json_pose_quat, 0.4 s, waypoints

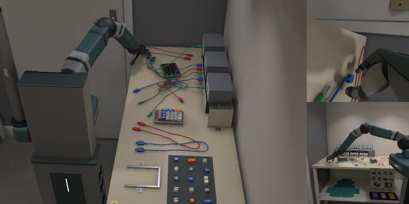R 771 -302 22, 29 -68 -67, 92 40 -1, 24, tips 15 19 124, 15 74 125, 7 43 74. Base. Camera -1223 -423 1184, 80 4 -60, 6 -100 0
{"arm": {"position": [0.771, -0.302, 0.022], "rotation": [0.339, 0.500, 0.764, -0.226], "gripper": 0.024, "thumb": [0.015, 0.019, 0.124], "index": [0.015, 0.074, 0.125], "middle": [0.007, 0.043, 0.074]}, "base": [0.000, 0.000, 0.000]}

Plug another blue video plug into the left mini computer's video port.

{"arm": {"position": [0.771, -0.303, 0.011], "rotation": [0.339, 0.499, 0.765, -0.225]}}
